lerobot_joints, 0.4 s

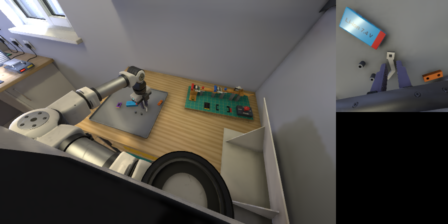R joints -92 98 99 107 85 80 -85, 617 303 27, 0 -1 -100, 94 -33 0, 21. Torso joints 640. Base. Head 18 54. Camera 239 23 571, 56 18 -81, 31 -95 0
{"j1.pos": -91.5, "j2.pos": 97.7, "j3.pos": 98.6, "j4.pos": 106.9, "j5.pos": 84.6, "j6.pos": 79.5, "j7.pos": -84.9, "grip.pos": 19, "t1.pos": 639.5, "forward.pos": 0.0, "left.pos": 0.0, "turn_left.pos": 0.0, "pan.pos": 18.3, "tilt.pos": 54.0}

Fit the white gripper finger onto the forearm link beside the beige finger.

{"j1.pos": -91.3, "j2.pos": 97.0, "j3.pos": 99.6, "j4.pos": 106.7, "j5.pos": 85.6, "j6.pos": 78.7, "j7.pos": -85.0, "grip.pos": 19, "t1.pos": 639.5, "forward.pos": 0.0, "left.pos": 0.0, "turn_left.pos": 0.0, "pan.pos": 18.2, "tilt.pos": 54.0}
